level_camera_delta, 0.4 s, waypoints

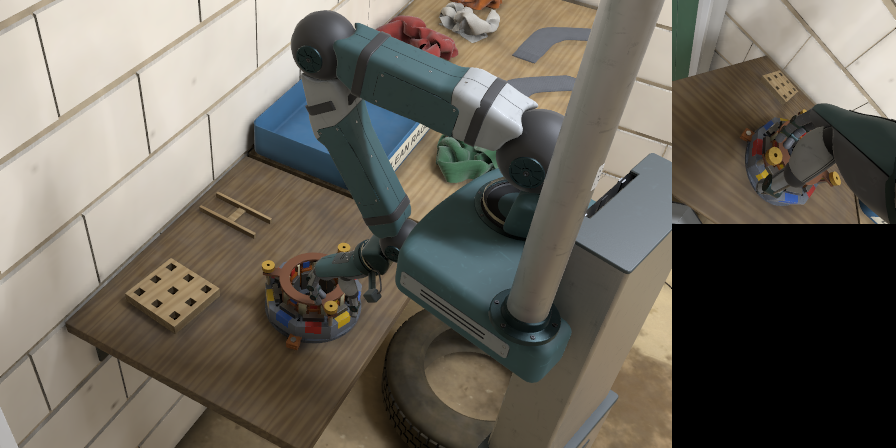R 46 1097 954, -1 100 0, -88 -1 47, 56, tips 16 1 125, 24 72 125, 7 72 125. Base. Camera 1214, 3 68 73, 100 -5 0

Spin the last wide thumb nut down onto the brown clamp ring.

R500503500500500499483t499518500m500500500 B500500499
